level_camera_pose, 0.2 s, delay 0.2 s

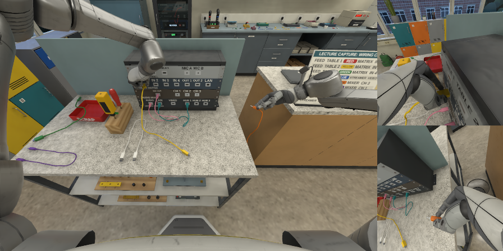R 325 383 463, -85 43 -30, 1 59 81, 1, tips 16 35 134, 19 58 136, 7 48 68, -11 47 60. L -241 350 605, 0 87 49, 100 -3 7, 7, tips 15 -32 134, 17 -61 135, 7 -48 68, -11 -47 60. Base. Head 0 48. Camera 1410, 0 74 67, 100 0 0
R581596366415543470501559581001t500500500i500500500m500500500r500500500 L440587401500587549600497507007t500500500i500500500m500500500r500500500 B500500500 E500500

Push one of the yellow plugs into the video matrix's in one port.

R581596366415543470501559581000t508516495i502483494r500501500 L440588402499587549600497507000t504467487i507531484 E500499
